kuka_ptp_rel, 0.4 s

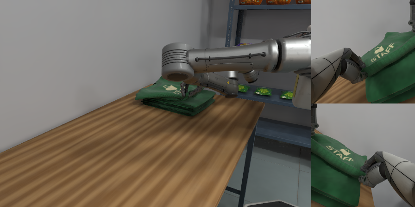R joints 57 60 -87 138 -6 -87 103, 570 -157 101, 45 1 -89, 89 1 45, 4, tips 17 43 133, 26 63 136, 6 64 136, -11 57 131. L joints 78 44 -105 135 5 -98 120, 569 62 102, 45 0 -89, -89 -1 -45, 4, tips 18 -44 133, 24 -64 136, 6 -66 136, -11 -60 132. Torso joints 655. Base. Camera 69 1051 475, 54 -76 -36, -82 -57 0

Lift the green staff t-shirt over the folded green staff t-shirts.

R: PTP_REL {A1 -2.27, A2 -0.74, A3 -1.52, A4 1.08, A5 -4.43, A6 -2.10, A7 0.44}
R: GRIP(0.0)
L: PTP_REL {A1 -1.45, A2 -1.34, A3 -1.58, A4 1.36, A5 -2.48, A6 -3.38, A7 0.72}
L: GRIP(0.0)
